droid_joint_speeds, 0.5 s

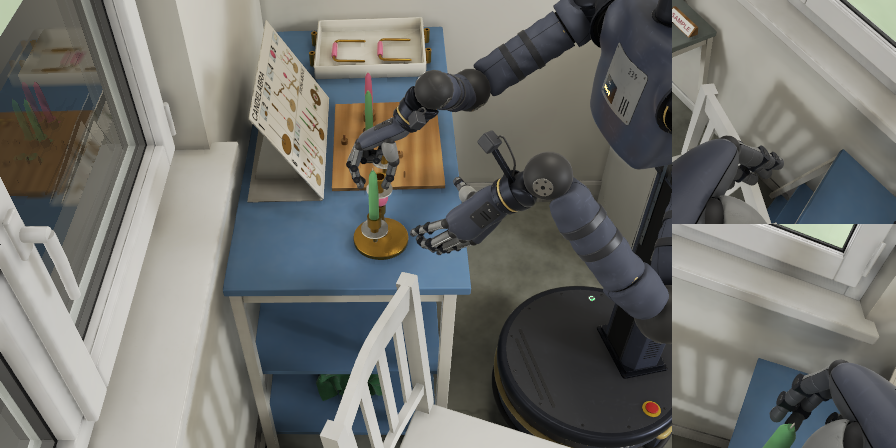R joints 55 3 -43 92 12 -100 72, 624 12 289, 13 28 -95, 93 -37 2, 33, tips 16 23 124, 24 71 126, 6 71 125, -10 40 66, -21 39 59. L joints 44 47 -14 118 63 -90 102, 551 218 394, 25 -80 -55, -75 -52 42, 96, tips 15 12 123, 21 -106 124, 4 -106 125, -13 -107 122, -28 -104 102. Torso joints 767. Base. Camera 843 1122 1332, -9 -69 -72, -98 18 -6

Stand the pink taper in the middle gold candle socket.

[0.33, 0.40, -0.26, 0.22, 0.49, -0.14, 0.41, 0.66, 0.000, 0.000, 0.000, 0.000, 0.000, 0.000, 0.000, 0.000, 0.000, 0.000, 0.000, 0.000, 0.000, 0.000, 0.000, 0.00, 0.00, -0.01, 0.00, -0.01, 0.00, 0.01, 0.00, 0.000, 0.000, 0.000, 0.000, 0.000, 0.000, 0.000, 0.000, 0.000, 0.000, 0.000, 0.000, 0.000, 0.000, 0.000, 0.001, 0.000, 0.000, 0.000]
